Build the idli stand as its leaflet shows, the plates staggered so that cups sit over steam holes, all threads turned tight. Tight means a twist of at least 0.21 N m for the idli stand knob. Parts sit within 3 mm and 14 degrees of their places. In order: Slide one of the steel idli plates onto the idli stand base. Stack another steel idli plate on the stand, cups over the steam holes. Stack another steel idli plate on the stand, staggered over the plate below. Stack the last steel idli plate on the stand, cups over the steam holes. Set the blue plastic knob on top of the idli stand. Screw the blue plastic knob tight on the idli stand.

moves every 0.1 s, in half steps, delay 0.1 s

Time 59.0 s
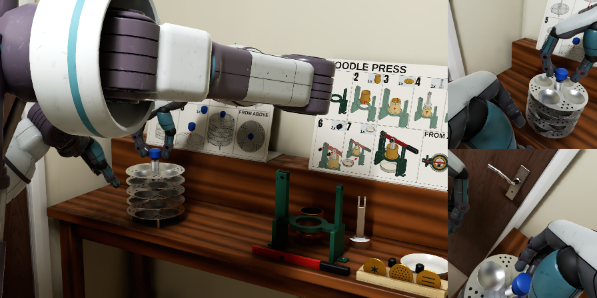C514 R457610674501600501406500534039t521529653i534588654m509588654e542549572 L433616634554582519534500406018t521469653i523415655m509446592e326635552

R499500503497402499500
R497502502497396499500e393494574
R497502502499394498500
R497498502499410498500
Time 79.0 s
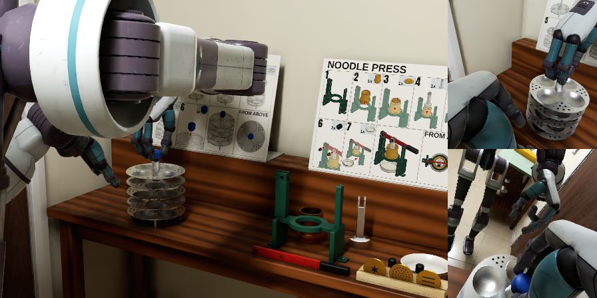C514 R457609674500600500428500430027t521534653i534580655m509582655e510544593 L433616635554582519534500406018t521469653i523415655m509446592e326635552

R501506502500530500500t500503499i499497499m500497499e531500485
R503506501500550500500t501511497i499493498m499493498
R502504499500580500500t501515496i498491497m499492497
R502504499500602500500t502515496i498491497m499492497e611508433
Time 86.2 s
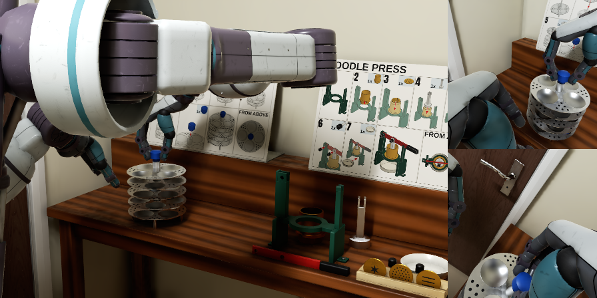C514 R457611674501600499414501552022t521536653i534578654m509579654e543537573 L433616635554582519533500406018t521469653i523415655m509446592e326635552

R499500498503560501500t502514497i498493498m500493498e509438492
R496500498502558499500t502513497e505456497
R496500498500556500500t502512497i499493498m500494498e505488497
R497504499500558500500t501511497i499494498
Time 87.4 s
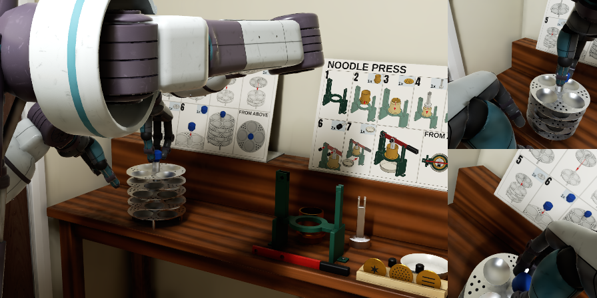C514 R457611674498600500549501587023t521535653i534578655m508579654e536530579 L433616634554582519534500406018t521469653i523415655m509446592e326634552

R497502502500580496500t501509498i499496499m500496499
R497500502500546496500t501504500i500498500m500498500
Rt501500500i500501500m499500500
R500500500498486497500
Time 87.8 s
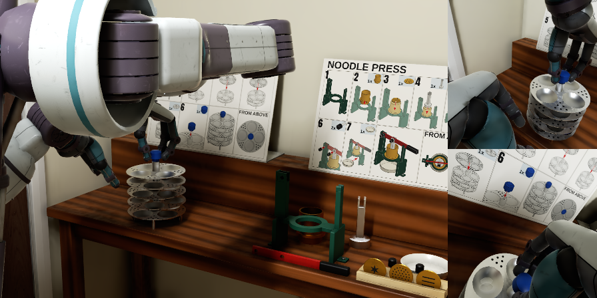C514 R457611674499600501583501555024t520535653i534578655m509580655e523533588 L433616635554582519534500406018t521469653i523415655m509446592e326634552

R500500500499460498500t501499500i500501500m500500499e530484484
R500498500500432500500i500501500m501501500
R501496497500410500500t500498500i500502500m501502500e574478452
R502494496501398502500t500494500i500506500m500506500
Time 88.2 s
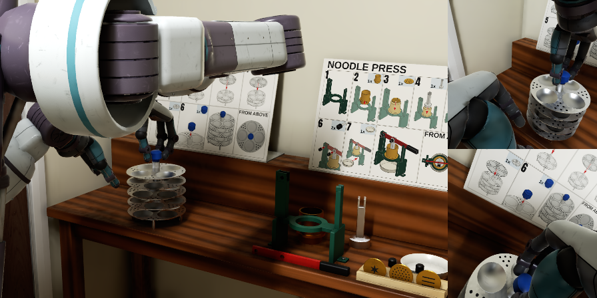C514 R456611674500600499561500579027t521533653i534580655m509582655e528531585 L433616635554582519534500406018t521469653i523415655m509446592e326635552

R502492496502396503500i500507500m500507500e576482441
R503498498502404503500m500504500e563486449
R503496501502414503500t501500500e543476464
R502500499500424504500t500501500e529474475
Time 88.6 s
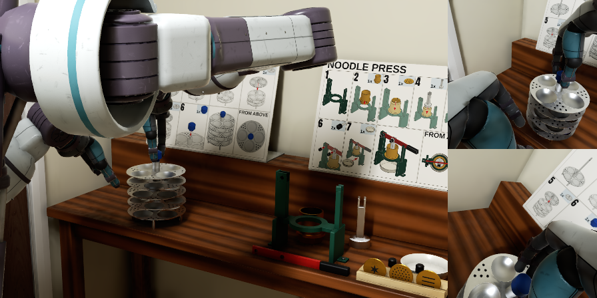C514 R457610673502600500496500600039t521528653i534587655m509588655e542527575 L433616634554582519533500406018t521469653i523415655m509446592e326634552

R500498500500432504500
R504498502499438503500
R504498502499442503500
R504498502499444503500
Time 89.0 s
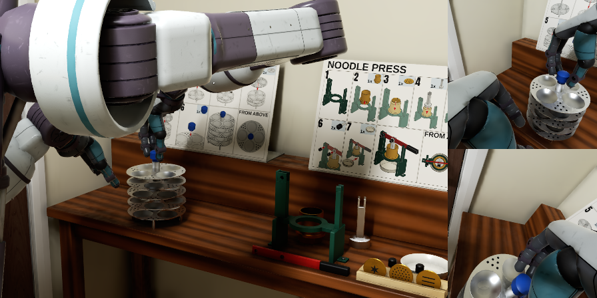C514 R457610673501600500450501587038t521529653i534587655m509588655e546523572 L433616634554582519534500406018t521469653i523415655m509446592e326635552

R501500502499444503500
R499500503499444503500e496568500
R501500502499442503500
R503502501498436501500
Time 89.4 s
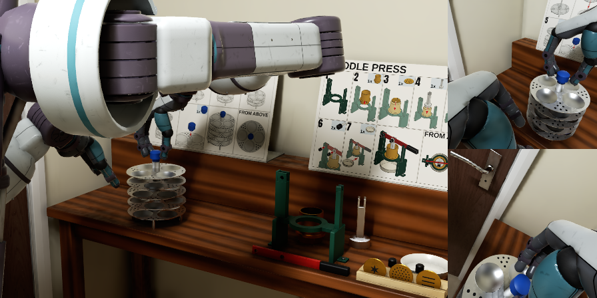C514 R457609673500600500421500561038t521529653i534587655m509588655e546531571 L433616635554582519534500406018t521469653i523415655m509446592e326635552

R500502500500428500500
R498502501500420500500
R499500503498410501500e428530554
R499500503497402499500
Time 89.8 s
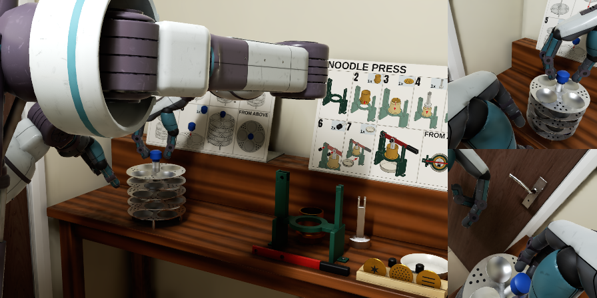C514 R458610673500600501401500513038t521529653i534587655m509588655e539543575 L433616634554582519534500406018t521469653i523415655m509446592e326634552

R498500501499396498500e390502573
R498500501498398497500
R498498501498414497500
R497500499498434497500e414488544
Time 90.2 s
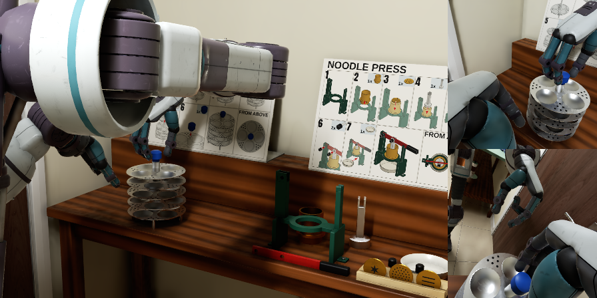C514 R458609674499600501416500446038t521529653i534587655m509587655e520545588 L433616635554582519534500406018t521469653i523415655m509446592e326634552

R499500498498462497500
R500496500498484497500
hold
hold
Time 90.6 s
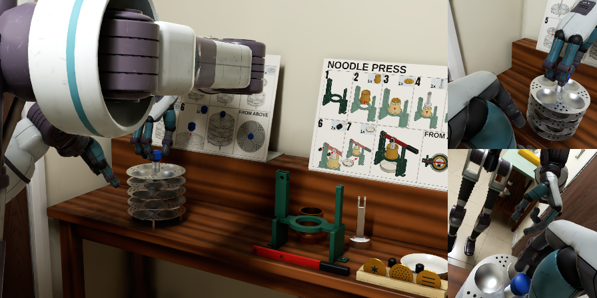C514 R457610673499600500431499427038t521529653i534587655m509588655e509543593 L433616635554582519534500406018t521469653i523415655m509446592e326634552

hold
hold
Lt500502500i500498500m500500501
Lt500511502i500487502m499499511
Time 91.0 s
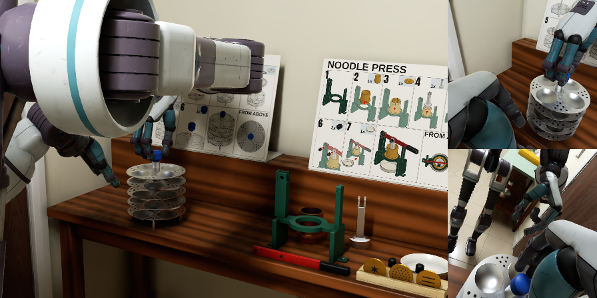C514 R457610673500600500431500427038t521529653i534587655m509588655e508543594 L433616635554582519534500406018t521469653i523415655m509446592e326634552

Lt500526502i505472502m498482541
Lt500535500i509463499m497448557
Lt500533497i507474498m501431546
Li507484496m502450519
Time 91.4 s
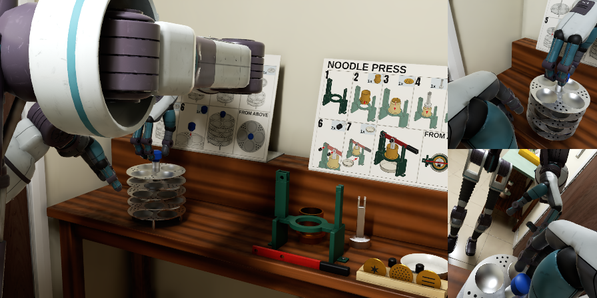C514 R457610673500600500431500428038t521529653i534587655m509588655e508543594 L433616635554582519534500406082t521499655i529380656m506414646e326634552

Li504493498m503472502
Lm501487499
hold
Lm500497500
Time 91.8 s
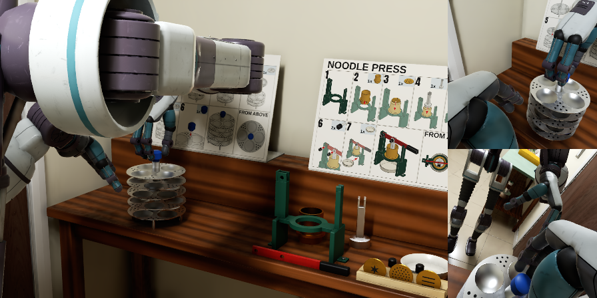C514 R457609673500600500431500428038t521529653i534587655m509588655e508543594 L433616635554582519534500406119t521513652i534370653m509371654e326634552

Rt500503500i500497500m500497500 L499500503502500499500t500493501i500503501m500504500
Rt500505500i500495500m500495500 L499500506502500496500i500505501m500505500
R502502499502502499500i500495500m500495500 L497498511503500493500m500505500
Rt500504500i500495500m500494500 L496498517505500492500i500505500m500504500
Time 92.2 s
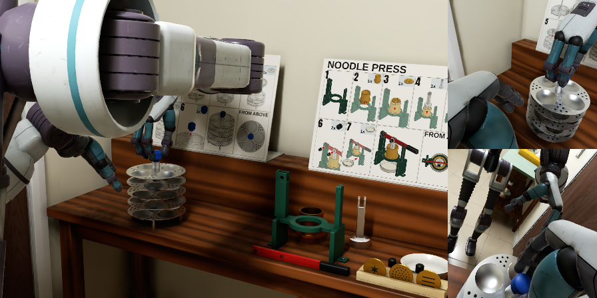C514 R457610673500600500431500428031t521532653i534583655m509584655e508543594 L433616635555581520534500406112t521507653i534374655m509374654e325634551

R501502497500504500500t500504500i500496500 L497498521505500490500t500496501i500501500
R499502498498506501500t500501500i499499500m500499499 L496498524506500487500t500500501i500502500m500502500
R500504500500516500500t501507498i499497499m500496498 L495496526508498486500t500501500
R500506500500534500500t502514496i499494498m500494497 L495494526509498485500
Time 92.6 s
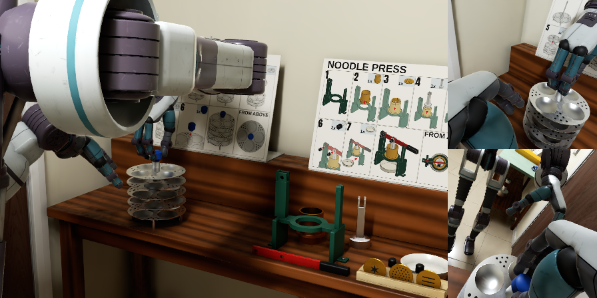C514 R457610673500600500428500430026t521535653i534580655m509581655e510543593 L432615640561576523533501406108t521506654i534377655m509377654e323634549

R500506500500558500500t502517495i499493498m500492497e565508469 L497496525509498485500
R502504499500580500500t502519494i499492497m500491496 L496498524508500486500
R502504499501596502500t502519494i499491497e607504438 L495496526508500486500
R500504500501602502500t502521494i498490497m499489497 L494494528509498485500
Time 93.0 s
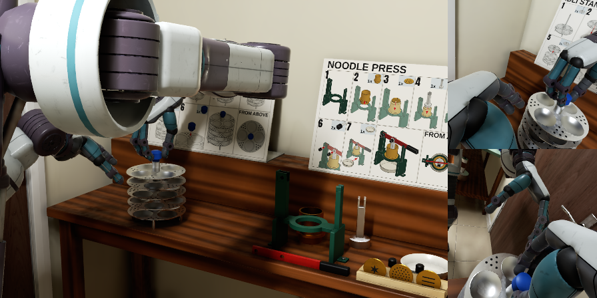C514 R457611673502600500405502468022t522537652i534579654m509580653e521545588 L431614645568568527534503406108t521507653i534378655m509377654e321635546

R499502498502600503500t502523493i498489497m499489497e598482434 L495496526508498486500
R499504498502590503500e579462446 L496498524507498489500
R500504500502582503500t502522493 L496498524507500489500
R498504501502572503500t502520494i499490498m500490497e542448469 L497498521507500489500
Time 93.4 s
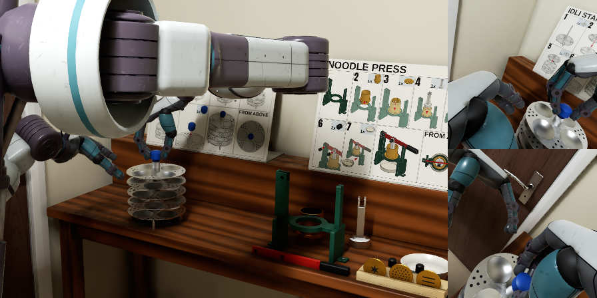C514 R457611673501600499406502534021t521537652i534578654m509579654e540540576 L431613650574560531535505406109t521507653i534378655m509377654e319635543

R498504501501564502500t502519495i499491498m500491497 L497498518506498491500
R500504500501558502500t502518495i499492498m500492497 L498498515505498492500e499500494
R500506500501556502500t502515496i498494498m500493498 L498498515505498492500
R499506498500556500500t501513496i498495498m500494498e506480494 L496498517505500492500
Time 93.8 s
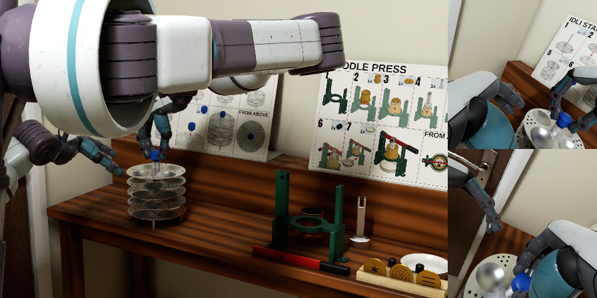C514 R457610673500600499430500571022t521537653i534578654m509579654e546529572 L430612654577554533536506407109t521507653i534378655m509377654e319635542

R497506499499558498500t501512497m499495498e503502498 L498500515504500491500
R498506501499558498500i499495499 L496500517504500491500
R498506501502562499500t503514497i499494499m500493498 L496498517505498492500
R498506501501570497500t503517496i499493498m500492498 L497496518506498491500
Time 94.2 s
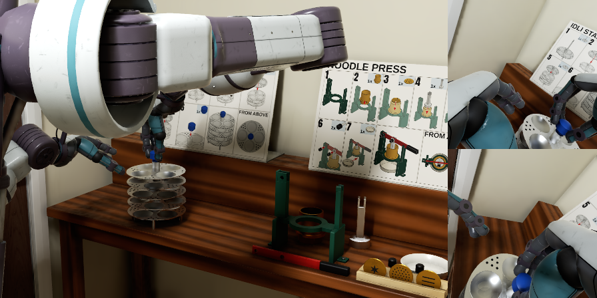C514 R457610673499600499464501593022t521536653i533579654m508580654e546527571 L430611657580548535536506407109t521507653i534378655m509377654e319635541

R498506501501578497500e473512524 L498496520505500490500
R498506501499588498500t502515496m500493498 L498498520505500490500
R499506503499596498500t502513496e441510549 L496498519505500490500
R498508504498602497500i499494498m500494498 L498500515505498492500
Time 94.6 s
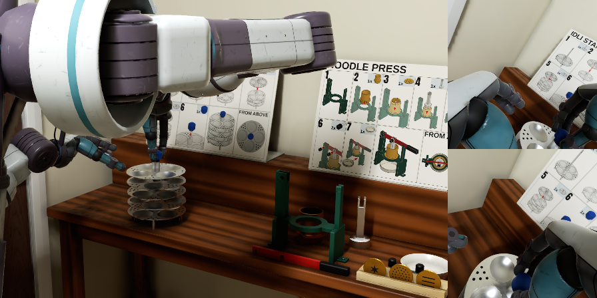C514 R457610673498600500520501598022t521537653i533579654m509580654e542529575 L430610661583542537537508407109t521507653i534378655m509377654e319636540

R497506502499604494500e413516561 L497498514503498493500
R498506501499590494500t502515496
R498506501498572497500t502514497e432514542
R498506501498542497500t501506499i500497499m500497499
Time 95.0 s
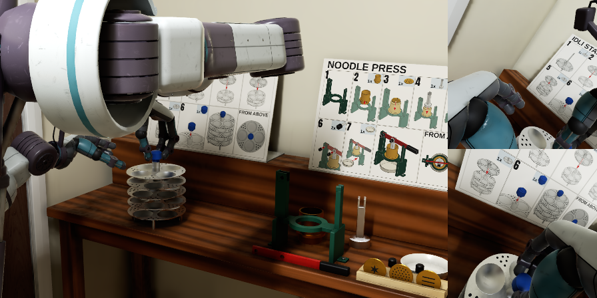C514 R457610674499600501576501565022t521536652i533578654m509580654e527532585 L429610663584538538538508408109t521507653i534378655m509377654e321637539

R498506501498514497500t500499500i500499500m500499500
R498504501499482498500i500501500m500501500
R500502500499458498500t501499500 L501500502
R502500499500430500500t501499500i500501500m500501500e558482464
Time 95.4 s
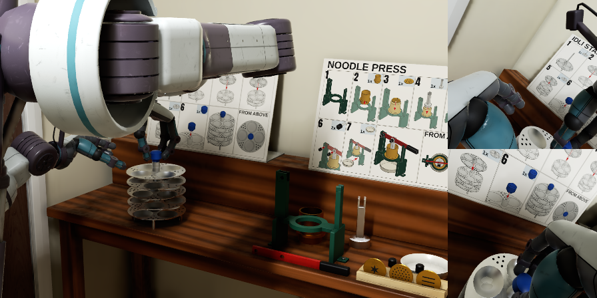C514 R456611674499600500578500562025t521535653i534579654m509581654e523533588 L429610663584538538538508408109t521507653i534378655m509377654e321637539

R502496499500408500500t500498500i500502500m500502500
R501494497501396502500t500495500i500506500m500506500e582480442
R502496496501394502500t500494500
R505498497502404503500t500496500e563484449
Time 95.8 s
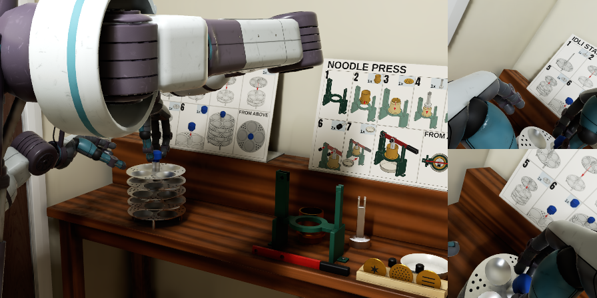C514 R456610674501600499526500597033t521531653i534584654m509585654e536529580 L429610663584538538538508408109t521507653i534378655m509377654e321637539

R504498500500416504500t500499500i500502500m500501500e542472462
R503498501500424504500
R501498502500432504500e517484485
R503502501499438503500
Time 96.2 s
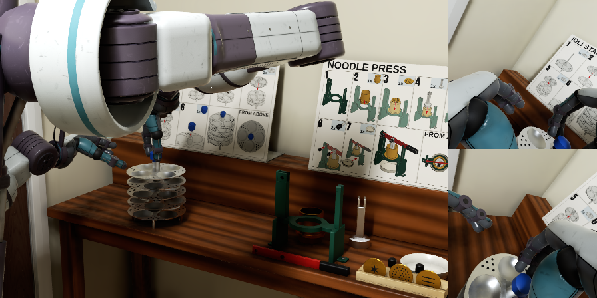C514 R457610673501600500468501595038t521529653i534587654m509588654e545525572 L429610663584538538538508408109t521507653i534378655m509377654e321637539

R502498503499442503500
R502498503499442503500
R501498502499442503500e502558496
R501500502499442503500
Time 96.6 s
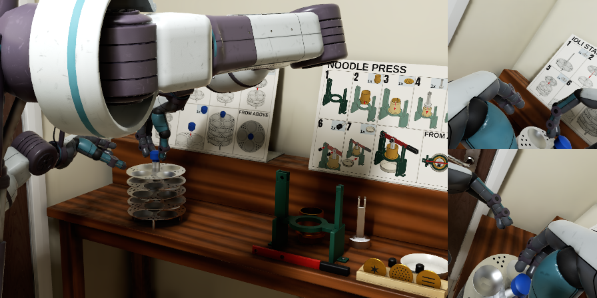C514 R457610673501600500432501573038t521529653i534587654m509588654e546526571 L429610663584538538538508408109t521507653i534378655m509377654e321637539

R503502501499442503500
R503500501498436501500
R500502500500426500500
R499502503500418500500
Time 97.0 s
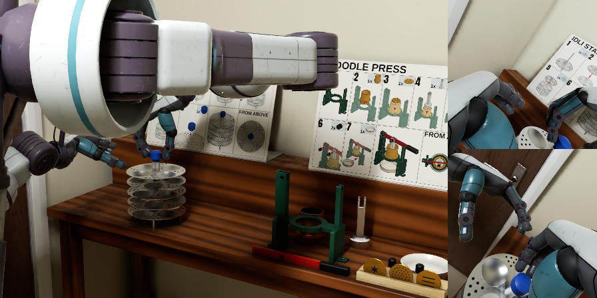C514 R457610673500600500407500538038t521529653i534587654m509588654e544538573 L429610663584538538538508408109t521507653i534378655m509377654e321637539

R499502503497408499500e422528556
R499500503497400499500
R498500501499394498500e386500574
R497502499499398498500
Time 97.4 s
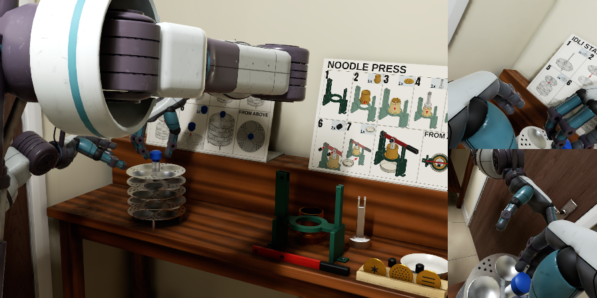C514 R458610673499600501404500473038t521529653i534587654m509588654e530545582 L429610663584538538538508408109t521507653i534378655m509377654e321637539

R497498499498414497500
R497500499498436497500e416486543
R500500500498464497500
R503498501498486497500
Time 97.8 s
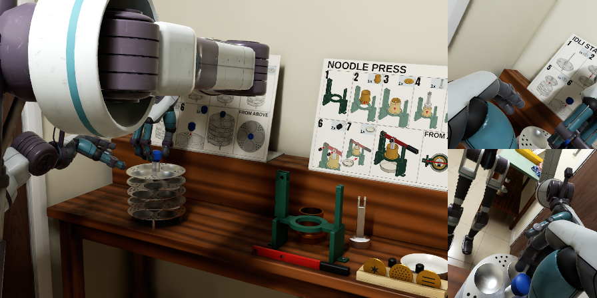C514 R457610673499600501432500427038t521529653i534587654m509588654e511544593 L429610663584538538538508408109t521507653i534378655m509377654e321637539

R502500499
hold
hold
hold
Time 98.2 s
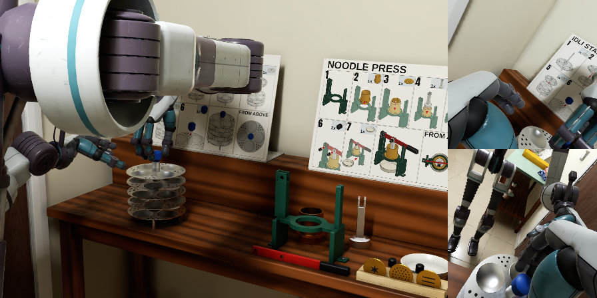C514 R458610673500600500434500425038t521529653i534587654m509588654e508543594 L429610663584538538538508408109t521507653i534378655m509377654e321637539

hold
L498500501
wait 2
Ri500502500
Rt500503500i500498500m500496500
R500500500500502500500t500504500i500494500m500495500
